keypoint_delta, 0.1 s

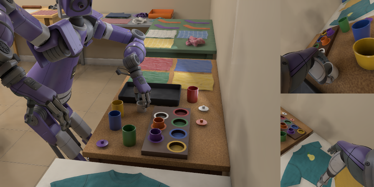R -271 422 700, 0 100 0, 99 0 -17, 96, tips 15 -12 123, 21 106 124, 4 106 125, -13 107 122. L -10 699 1312, 0 100 0, -57 0 82, 43, tips 15 -17 124, 24 -75 126, 7 -75 125, -10 -40 61. Base. Camera 1541, -1 44 90, 100 2 0

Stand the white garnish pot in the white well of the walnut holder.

L500497500508500488492500512t501486498i499507499m500507498r500500499 B500500500
